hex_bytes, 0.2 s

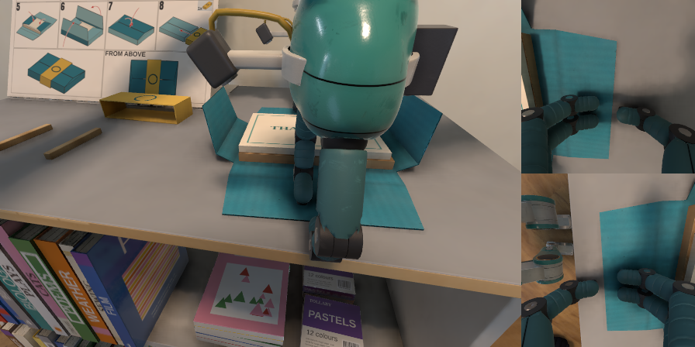R 45 134 151, 1 100 8, 11 -8 99, 20, tips 0 -19 129, 12 18 131, -12 18 131. L 75 135 428, -1 99 -10, 12 10 99, 19, tips 0 18 128, 12 -18 131, -12 -18 130. Base. Head 11 32. Camera 190, 0 52 85, 100 0 0

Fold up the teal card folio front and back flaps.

80280F802800800800D658008008008008008008008008007FD7E5801800800800D5280080F80B800800800800800800800800800800800
